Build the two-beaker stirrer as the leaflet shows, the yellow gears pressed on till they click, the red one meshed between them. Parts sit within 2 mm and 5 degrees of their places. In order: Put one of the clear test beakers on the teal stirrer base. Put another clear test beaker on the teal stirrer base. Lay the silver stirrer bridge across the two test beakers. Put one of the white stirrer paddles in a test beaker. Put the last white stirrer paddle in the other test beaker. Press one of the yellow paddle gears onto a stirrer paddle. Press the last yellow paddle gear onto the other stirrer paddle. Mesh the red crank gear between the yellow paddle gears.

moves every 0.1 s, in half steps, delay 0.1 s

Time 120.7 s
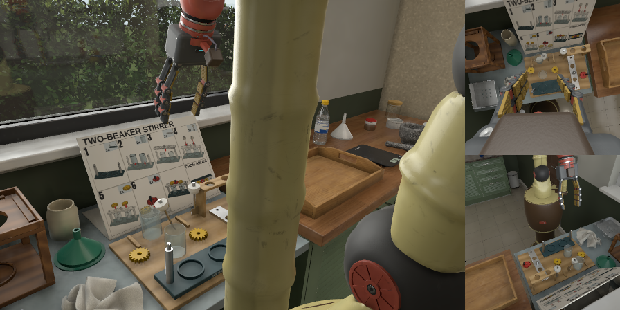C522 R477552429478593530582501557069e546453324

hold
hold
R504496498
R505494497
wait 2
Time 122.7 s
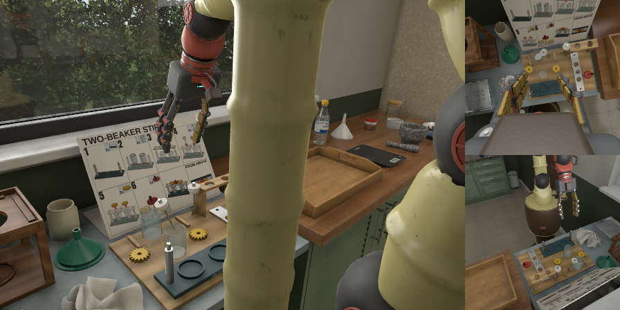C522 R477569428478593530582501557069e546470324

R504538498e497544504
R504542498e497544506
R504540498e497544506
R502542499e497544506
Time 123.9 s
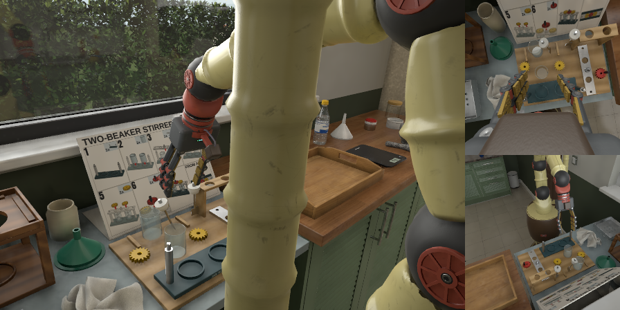C522 R477596428478593530582501557069e546496324

R503540496e497542504
R504538498e497542504
R504538498e496542505
R502536499e496542505
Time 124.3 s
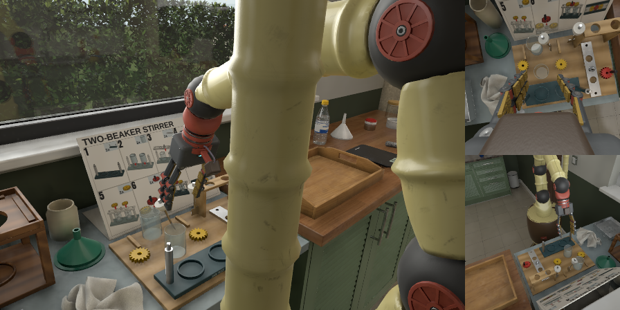C522 R477605428478593530582501557069e546505324

R502538499e496542505
R502538499e497542504
R504538498e497542504
R504534498e497540504
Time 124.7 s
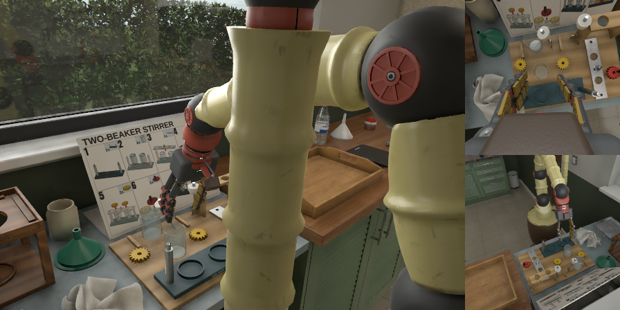C522 R477613428478593530582501557069e546514324

R504528498e499538503
R502520499e498534501
R502510499e499522503
hold
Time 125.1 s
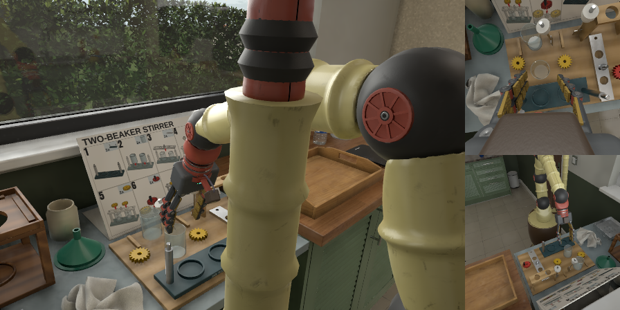C522 R477620428478593530582501557069e547522324

hold
hold
hold
hold
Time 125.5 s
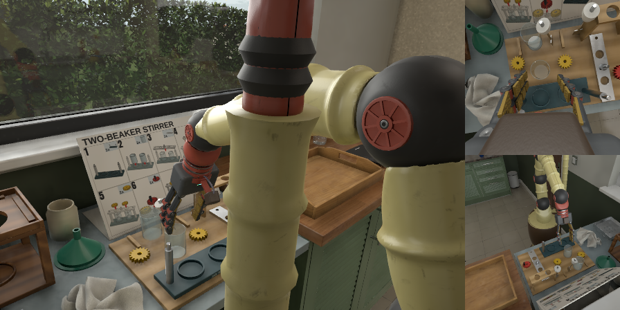C522 R477620428478593530582501557069e547523324

R495514503
R488532508499500498500
R482550514
R480554517
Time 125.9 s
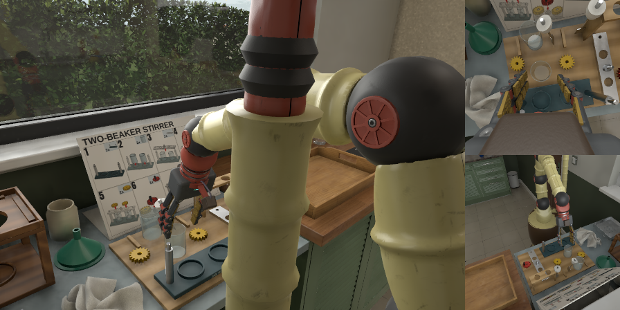C522 R475625430479593530582500557069e545523326

R485554515
R490546512
R496532509
R497520506
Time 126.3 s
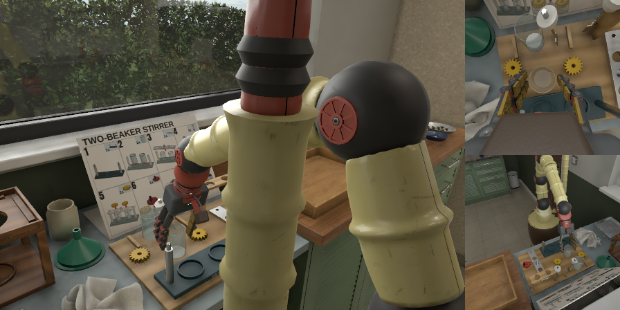C522 R472636433479593530582500557069e540525334

R499510503
hold
hold
R504496498500500500475
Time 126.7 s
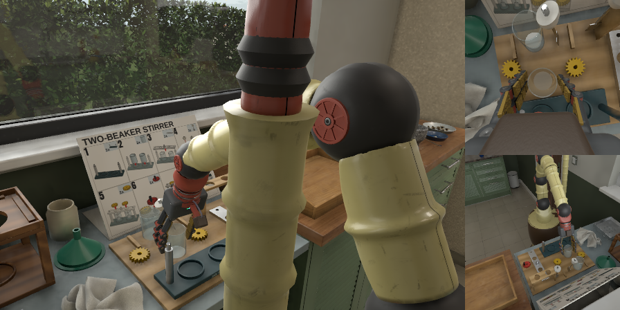C522 R471639434479593530582500557069e538526336

hold
hold
hold
hold
hold
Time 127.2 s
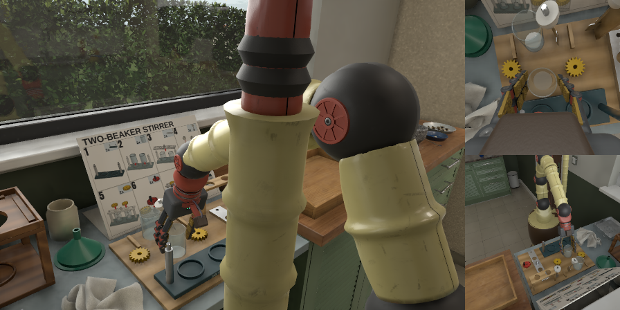C522 R472639434479593530582500557063e538526336

hold
hold
hold
hold
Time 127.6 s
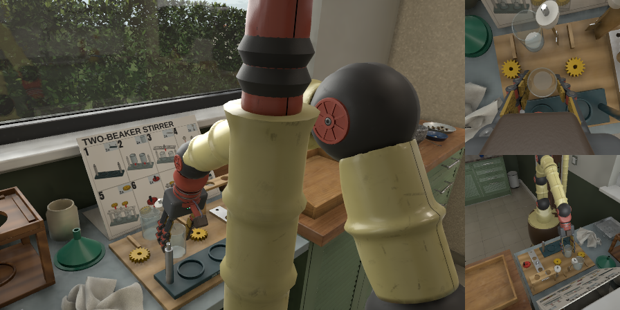C522 R472639434479593530582500557054e538526336

hold
hold
R504482498
R508466498500502500500
R529458496500508500500
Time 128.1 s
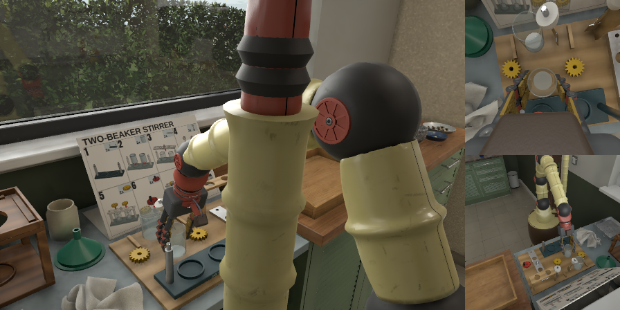C522 R472637434479593530582500557054e539526335

R553464493500514500500
R573470489500524500500
R581474487499532498500
R578480489499534498500
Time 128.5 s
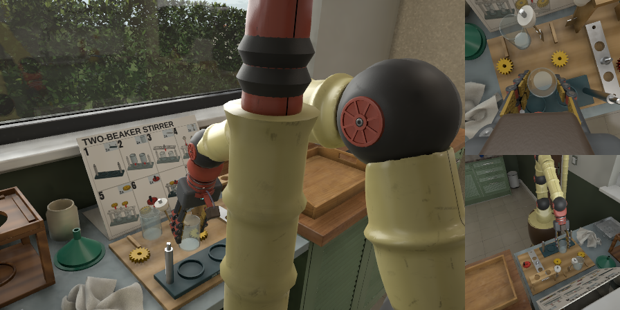C522 R483630432483593532589501546054e544524328

R571484493499534498500
R563492492500532500500
R557496493502528499500
R544506493502520499500
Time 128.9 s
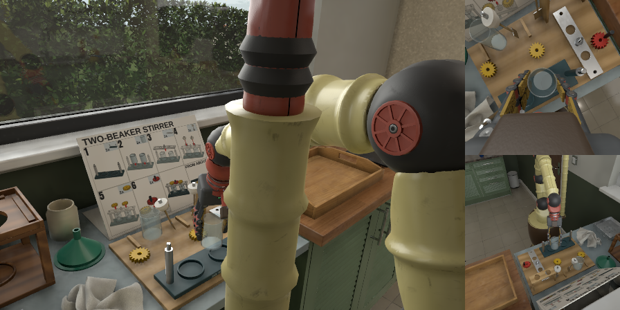C522 R497628430491593535597501524054e549523321

R527514495
R512512498500504500500
R506504499
R504498498500502500500
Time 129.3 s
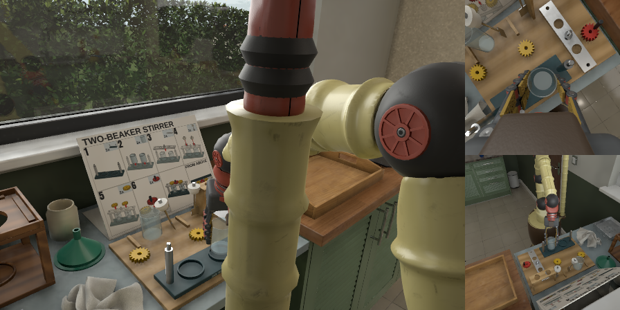C522 R501631430493593536599500517054e550523319

hold
hold
hold
R502500499
R501504497
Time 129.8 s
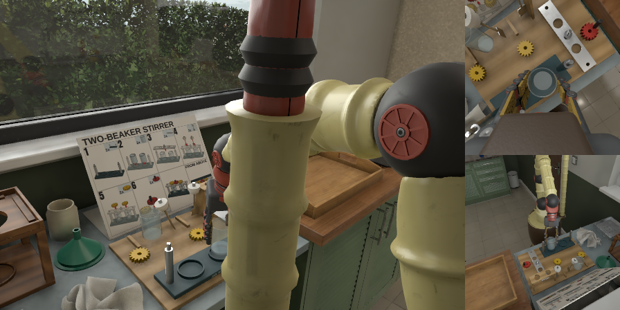C522 R502631430494593536599500516054e550523319

R503506496
R503506496
R502506499
R502506499
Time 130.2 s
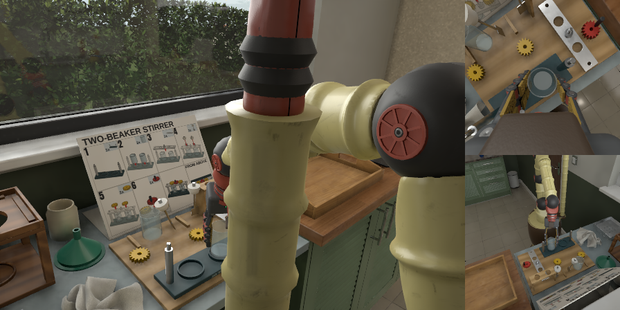C522 R502633429494593536599500516054e549524320

R502506499
R504504498
R504504498
R502506499
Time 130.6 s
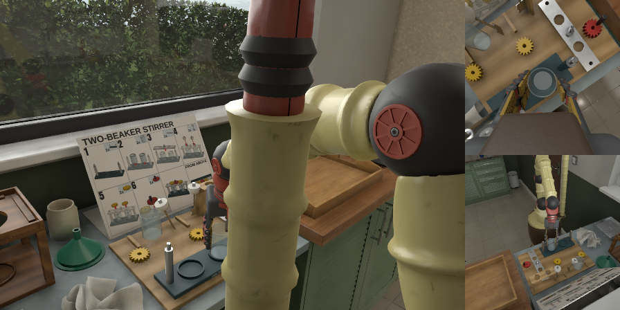C522 R502634430494593536599500516054e549524321

R502504499
R502496499
hold
hold
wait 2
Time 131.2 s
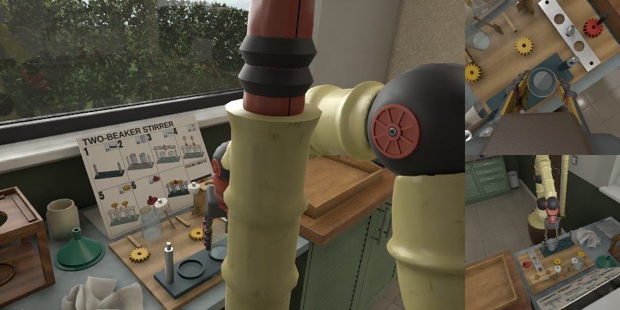C522 R501635430494593536599500516054e549524321

hold
R502498499500500500510
hold
hold
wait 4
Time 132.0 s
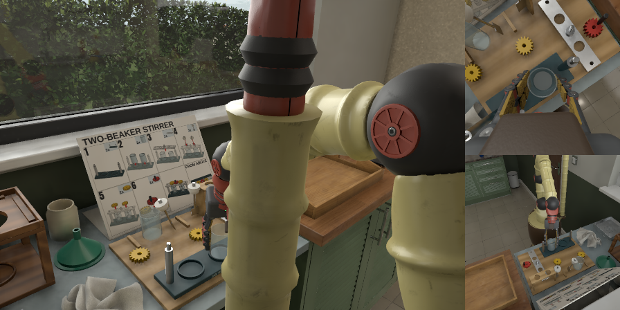C522 R501635430494593536599500516061e549524321

hold
R504480498
R502464499
R499442498501496497500
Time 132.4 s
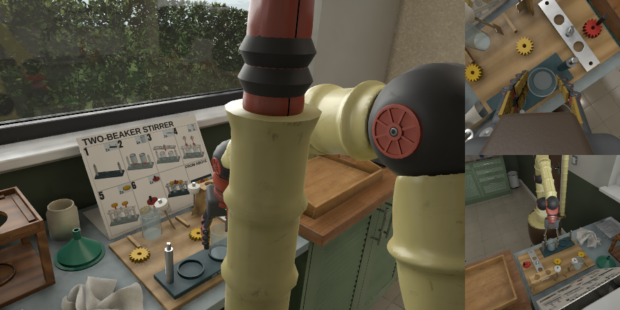C522 R501633430494593536599500516064e549524321

R494434501500488496487
R482438505499470494500
R470452511498454492500
R458464519500446491500
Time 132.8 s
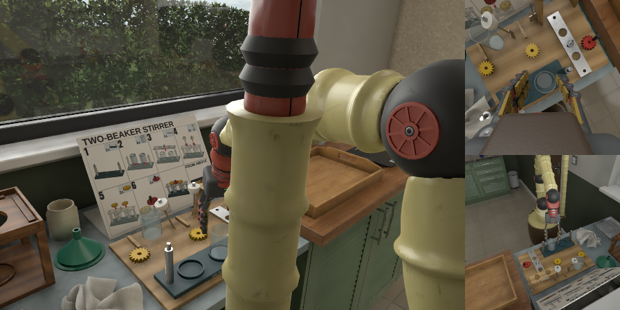C522 R499621430492593535595497531064e550523318

R449474528502444490500
R440480536503444489500
R432482542506444490500
R427482547508444489500
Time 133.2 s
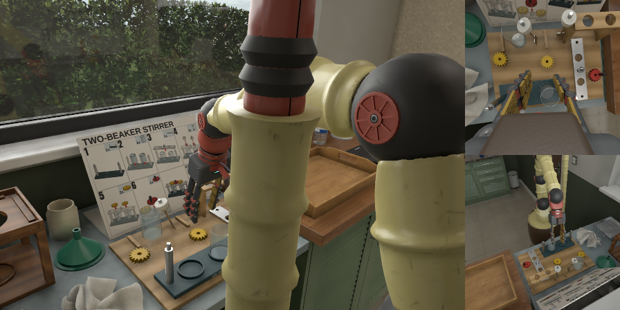C522 R487616437486594531575489566051e546522326

R426482548507444487500
R427480547507444487500
R429480541505446488500
R438482537506454490500
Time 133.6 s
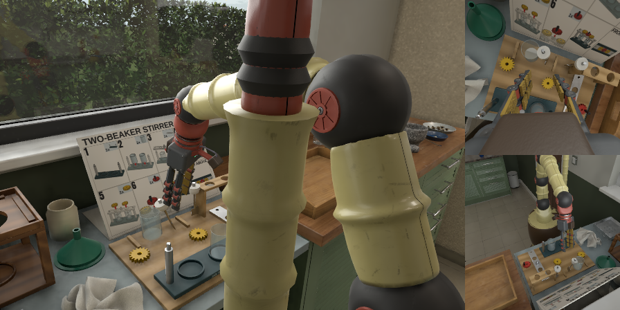C522 R471613447483594528541481589051e538524339

R447486532505462493500
R463500524504472495500
R477508516503484496500
R490508507502492499500
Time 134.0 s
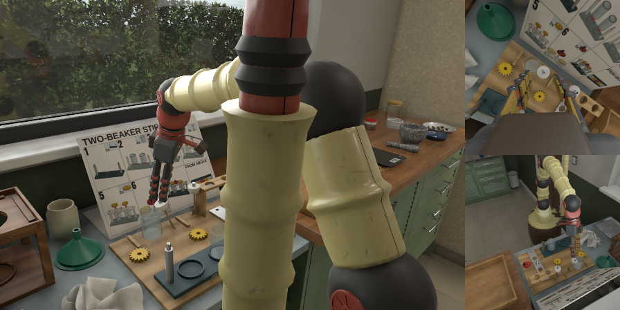C522 R461613454482595525516477596051e530527349

hold
hold
hold
hold
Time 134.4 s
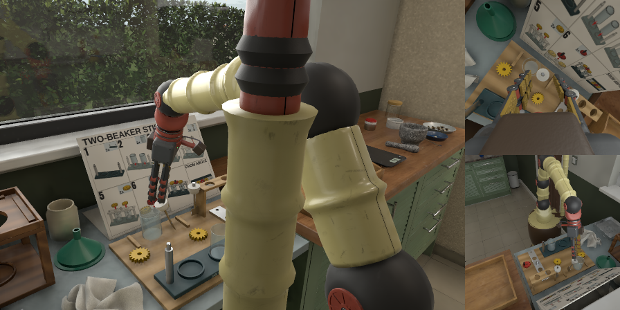C522 R460613454482595526514477596051e529528350

hold
R500512504
R499528507
R496538509
R496534509
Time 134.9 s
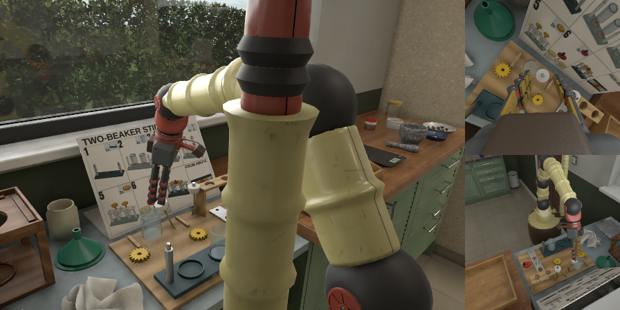C522 R459617456482595526514477596051e528529351

R497524506
R499516503
hold
R502500499
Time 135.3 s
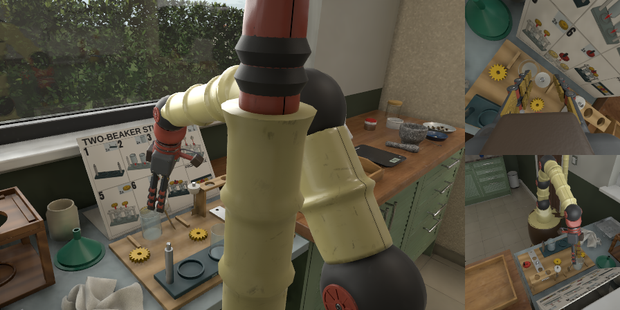C522 R458623457482595526514477596051e527530354

hold
R504496498501502502475
hold
R504496498
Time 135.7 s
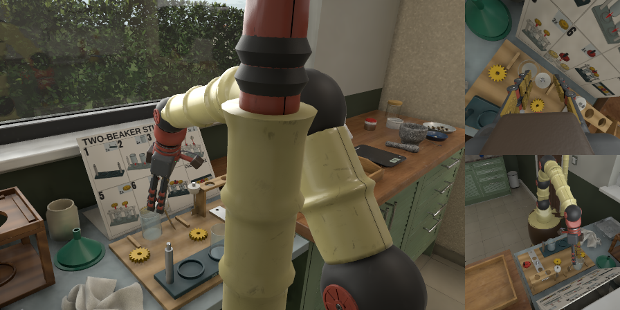C522 R458623457481595526515477596051e527530354

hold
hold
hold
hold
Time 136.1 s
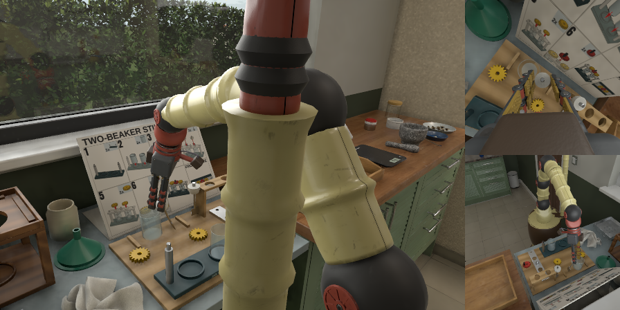C522 R458623457481595526515477596037e527530354

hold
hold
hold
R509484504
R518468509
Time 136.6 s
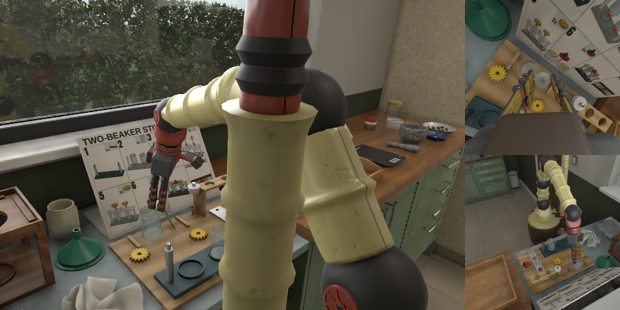C522 R458623457481595526515476596036e527530354

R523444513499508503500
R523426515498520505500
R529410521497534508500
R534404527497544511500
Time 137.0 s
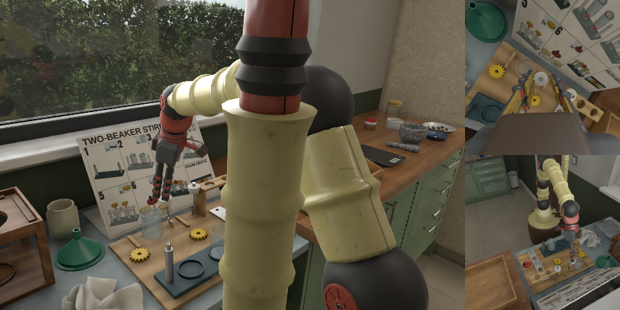C522 R462614460481594527522477595038e529529353

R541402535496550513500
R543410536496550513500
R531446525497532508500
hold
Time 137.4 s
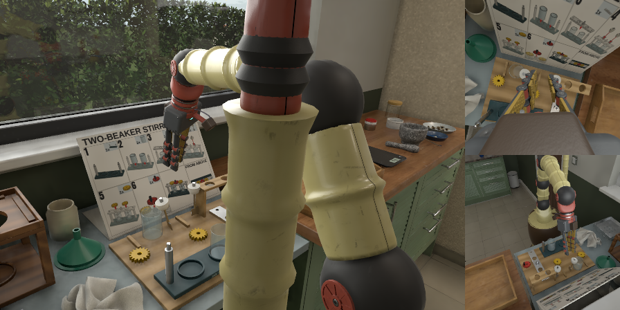C522 R469595467482594530554483583026e531527353

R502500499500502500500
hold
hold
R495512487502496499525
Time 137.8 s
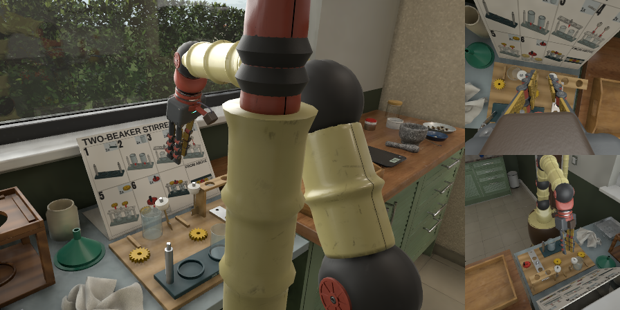C522 R470593468483594531559485579026e531527354

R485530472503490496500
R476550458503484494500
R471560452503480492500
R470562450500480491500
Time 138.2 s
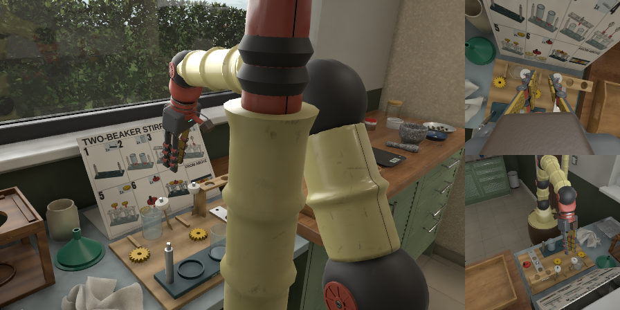C522 R467599464483594531553482583026e531527351

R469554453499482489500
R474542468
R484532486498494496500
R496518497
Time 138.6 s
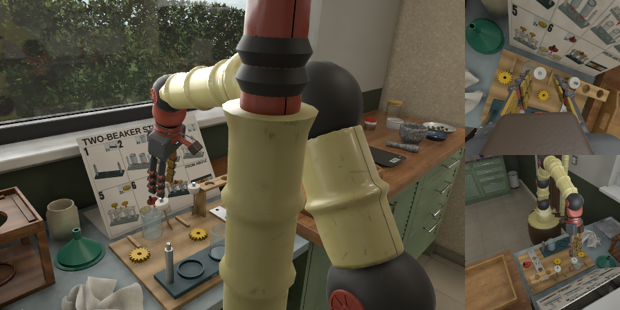C522 R461611455486595530542478588051e529527349

R502506499
hold
hold
hold
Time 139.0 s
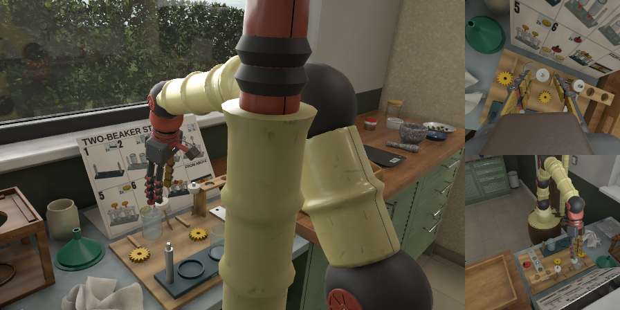C522 R460614455486595528540479589051e528528350

hold
R502512504
R499528507
R498538510
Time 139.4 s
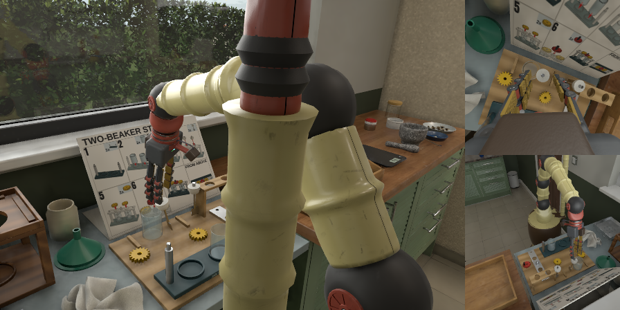C522 R459616455486595528541479589051e528528350

R497532511
R499524507
R500516504
hold
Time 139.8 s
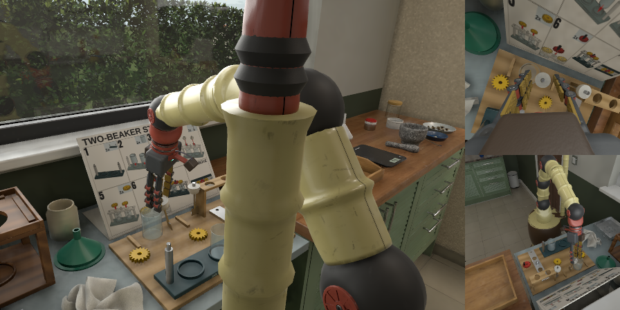C522 R458623457486595528541479589051e526530353

hold
R502496499500500500475
hold
hold
hold
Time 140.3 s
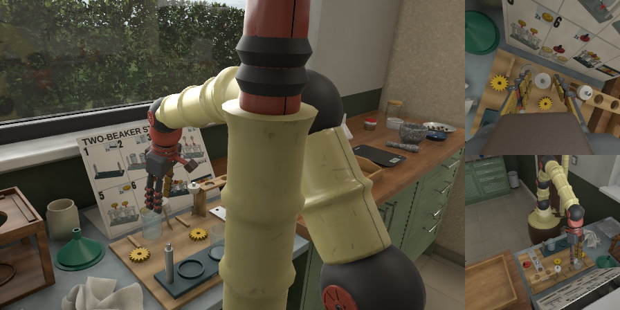C522 R458623458486595528540479589051e525531354

hold
hold
hold
hold
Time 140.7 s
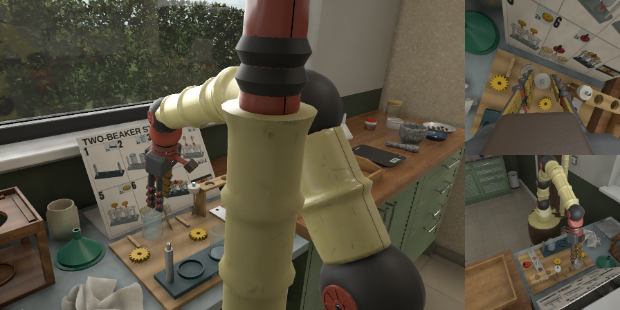C522 R458623458486595528540479589037e525531354

hold
hold
R509484504
R516470510
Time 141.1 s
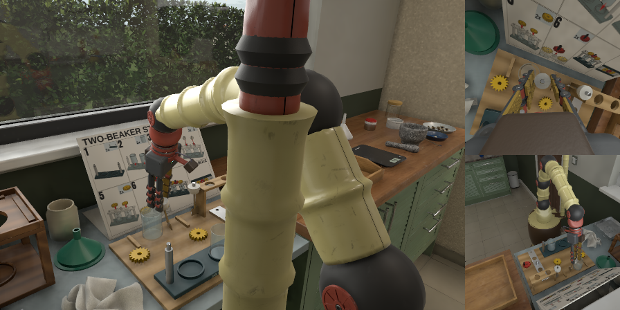C522 R458623458486595528540479589036e525531354

R523448513501502502500
R524434517501506502500
R528416524499510503500
R534410532497514504500
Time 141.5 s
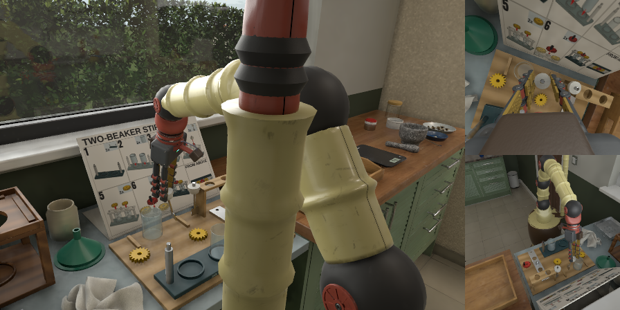C522 R462615460486595529542479588036e528529353

R542406537498518505500
R547410539498520505500
R552424543499526507500
R555440550498532510500
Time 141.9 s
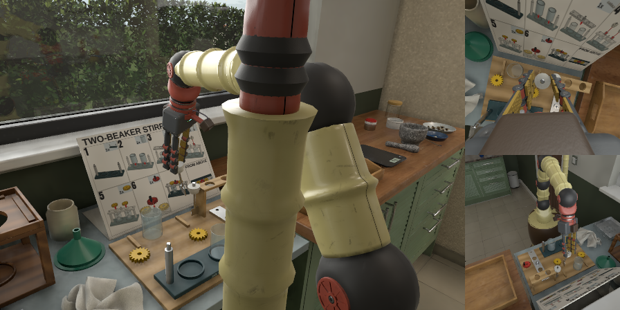C522 R470596468486595529553483583036e530528355

R558470551497536511500
R557492549497536511500
R557506549497536511500
R559508553498536510500
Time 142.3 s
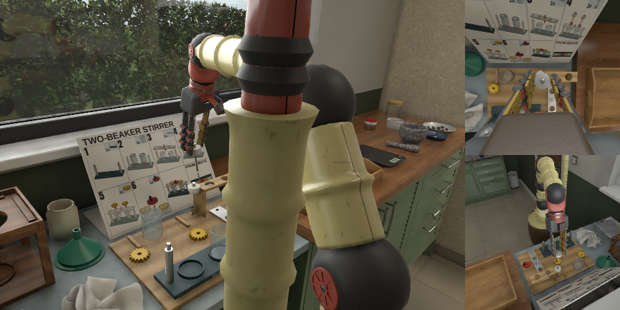C522 R481590479486595529573489568036e532530361

R566508558498534510500
R571508562498532510500
R568506557497528508500
R559508548499522507500
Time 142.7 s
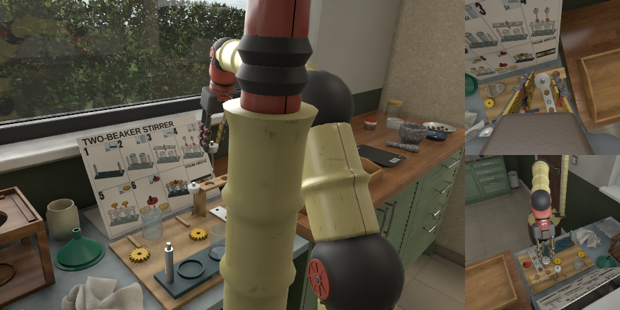C522 R494592491487594531588497548036e534533369

R542510533500516504500
R525512518501510502500
R510510506
R504504500
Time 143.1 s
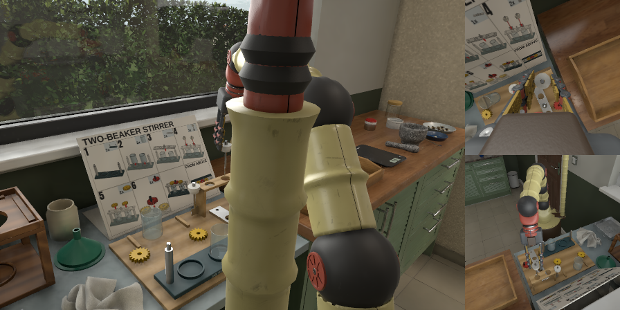C522 R503595499487594531593501537036e536536375

hold
hold
hold
hold
R504500498499502503500
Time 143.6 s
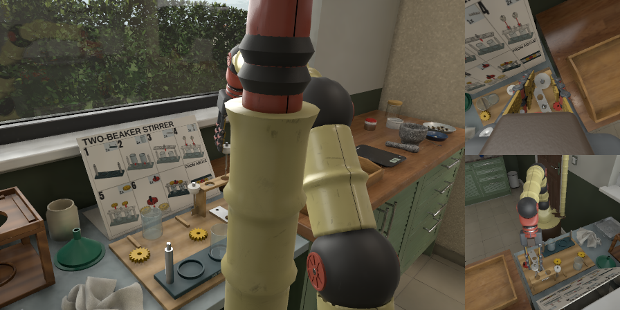C522 R503596499488594531593500536036e536536375

R504504498499504503500
R504508498
R501508497
R501508497
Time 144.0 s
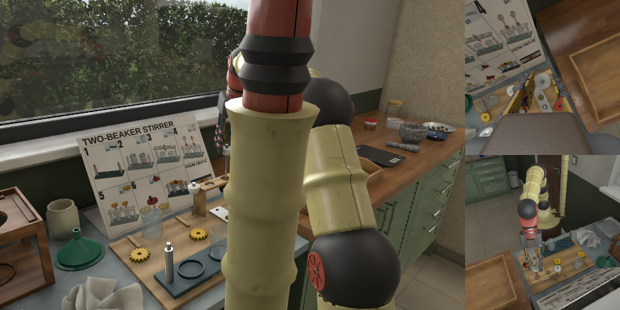C522 R503597499487594531594501535036e537536375

R503506496
R504504498
R504500498498500501500
hold
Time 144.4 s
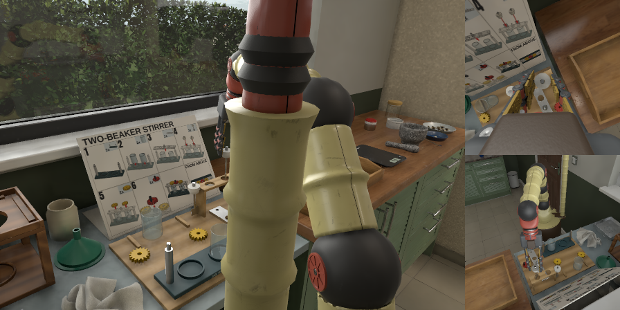C522 R503599499487594531594501535036e537536375

hold
R503516496
R503538496
R503558496499500503500
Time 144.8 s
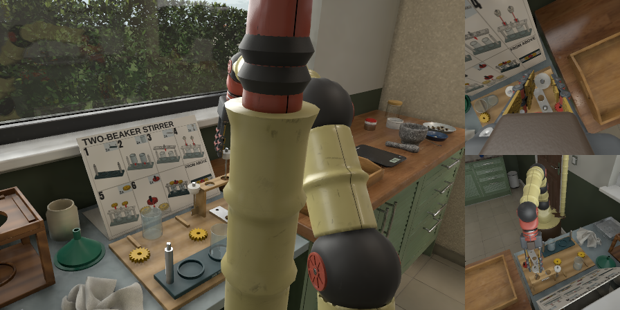C522 R503602499487594530594502535036e537536375

R502562499498500505500
R504556500498500505500
R506544499498500505500
R504522498500500504500
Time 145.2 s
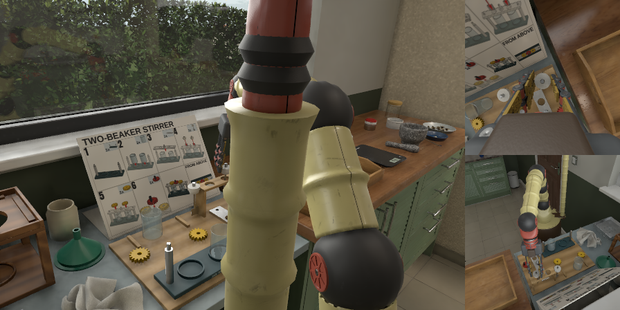C522 R503615499484594529594505535036e537538376

R503506496
hold
hold
hold
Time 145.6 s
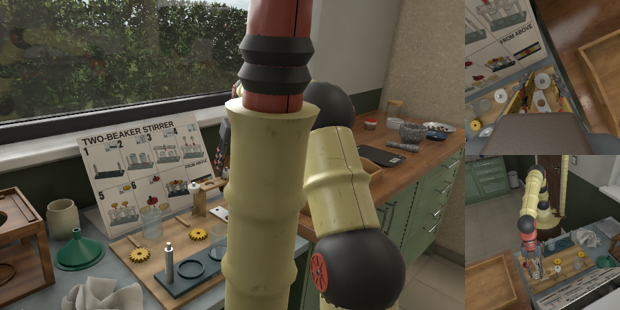C522 R504617499483594529594506534036e538538376

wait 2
R501500497
R501504497499498503500
R502506499
R503504501
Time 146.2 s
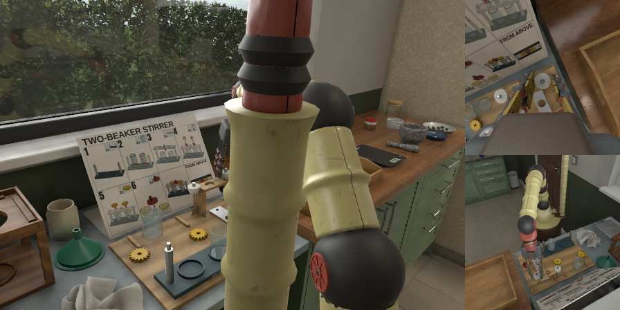C522 R503618499482594529593507535036e538538376

R502504499502500499500
R503504496501500497500
R502504495502500495500
R501502497502500495500
